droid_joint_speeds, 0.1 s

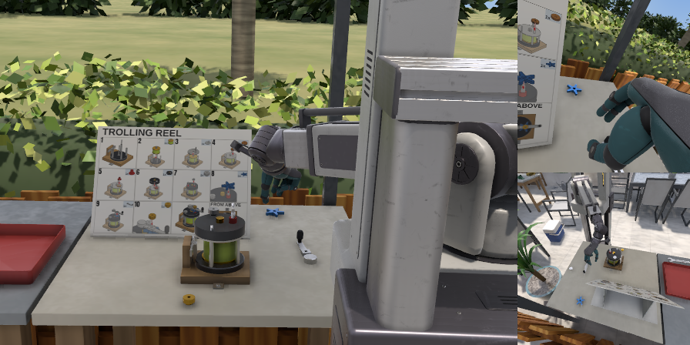R joints -38 79 66 -47 -54 95, 632 316 146, 29 16 -94, 83 -53 17, 36, tips 15 22 122, 23 73 123, 7 73 123, -9 32 78, -18 32 70. Torso joints 697. Base. Camera -757 324 621, 96 2 -29, 3 -100 3

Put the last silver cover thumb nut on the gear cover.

[0.49, -0.19, -0.092, 0.02, 0.90, -0.90, 0.61, 0.000, 0.000, 0.000, 0.000, 0.000, 0.000, 0.000, 0.000, 0.000, 0.000, 0.000, 0.000, 0.000, 0.000, 0.000, 0.000, 0.000, 0.000, 0.00]
